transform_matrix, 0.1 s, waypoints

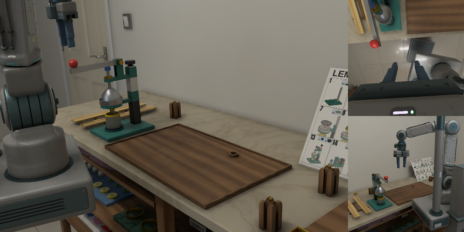R 200 290 377, 2 3 -100, 28 -96 -2, 44. Camera 77 -929 486, 34 89 -30, 93 -37 -6
matrix: 0.960 0.278 0.016 0.200 0.278 -0.960 0.027 0.290 0.023 -0.021 -1.000 0.377; gripper: 0.044

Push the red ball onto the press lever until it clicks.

done
